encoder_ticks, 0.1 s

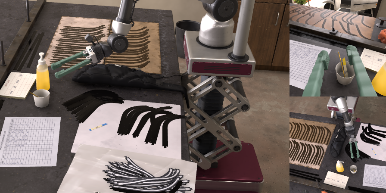R joints -19 54 13 109 10 -54 151, 687 327 163, 87 35 -35, 45 -86 23, 35. Torso joints 193. Camera 400 1936 1037, -3 -86 -52, -100 -1 7
1835,2662,2201,3290,2159,1431,3763,35,193

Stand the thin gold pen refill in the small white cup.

1842,2627,2209,3343,2160,1413,3764,40,192
